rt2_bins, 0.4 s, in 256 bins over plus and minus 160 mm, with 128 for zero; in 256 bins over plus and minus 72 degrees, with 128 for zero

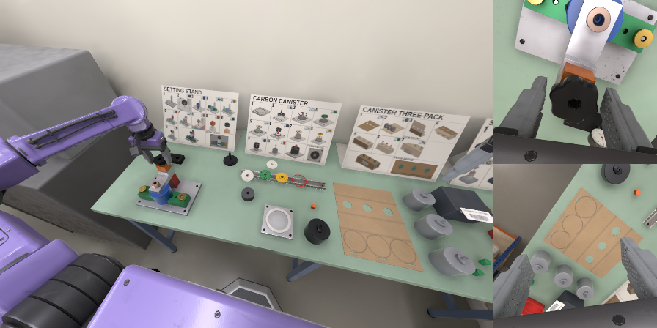R 352 -330 417, 0 0 -100, 64 77 0, 94. L 454 442 183, 0 0 -100, -21 98 0, 59. Base. Camera 126 19 648, 63 16 -76, 24 -97 0

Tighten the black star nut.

0 128 128 128 128 128 128 0 128 128 128 128 128 207 96 128 128 128
